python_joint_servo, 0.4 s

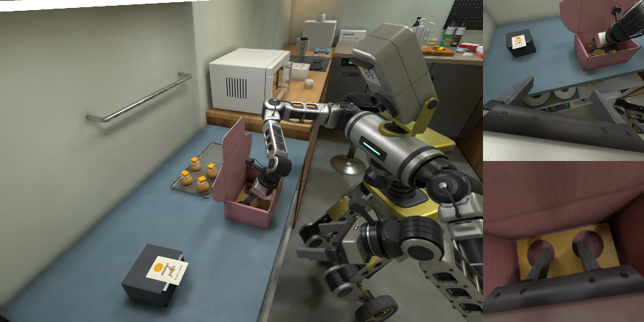R joints 96 22 -106 102 -116 90 117, 497 -110 20, 43 -31 -85, -58 -82 0, 50. L joints 27 59 1 127 -93 77 -19, 428 220 175, 55 -59 -59, -81 -54 -22, 110. Torso joints 237. Base. Camera 674 509 651, -20 -79 -58, -97 26 -2
right.servo_j([1.683, 0.381, -1.847, 1.773, -2.019, 1.572, 2.050])
right.gripper.move(0.050)
left.servo_j([0.475, 1.024, 0.015, 2.224, -1.617, 1.348, -0.339])
left.gripper.move(0.110)
torso.move(0.237)
base.move(0.000, 0.000, 0.000)

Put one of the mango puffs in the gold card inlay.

right.servo_j([1.793, 0.397, -1.762, 1.779, -1.904, 1.656, 1.980])
left.servo_j([0.471, 1.024, 0.016, 2.225, -1.619, 1.346, -0.341])
torso.move(0.238)
